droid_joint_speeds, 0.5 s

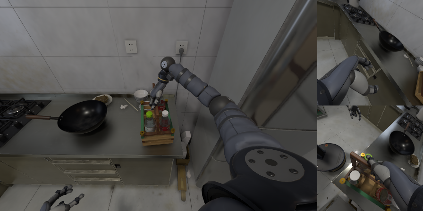R joints 60 48 -41 74 83 -104 -43, 541 -358 271, -31 -23 -92, 36 87 -34, 0, tips 65 96 79, 22 71 101, 5 57 93, -12 56 90, -31 66 89. L joints -23 21 -7 128 19 -43 78, 429 151 133, 38 -77 -52, -81 -54 21, 57, tips 15 -11 125, 24 -82 126, 6 -83 126, -10 -40 66, -22 -39 59. Torso joints 797. Base. Head -34 40. Camera 124 -50 717, 63 -43 -65, -56 -83 0

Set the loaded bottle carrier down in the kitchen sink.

[0.01, 0.00, 0.00, 0.01, 0.00, -0.01, 0.01, 1.00, 0.000, 0.000, 0.000, 0.000, 0.000, 0.000, 0.000, -0.004, -0.003, 0.001, -0.002, -0.002, 0.000, 0.000, 0.000, 0.00, 0.00, 0.00, 0.00, 0.00, 0.00, 0.00, 0.41, 0.000, 0.000, 0.000, 0.000, 0.000, 0.000, 0.000, 0.000, 0.000, 0.000, 0.000, 0.000, 0.000, 0.000, 0.000, 0.000, 0.000, 0.000, 0.000, 0.00, 0.00]
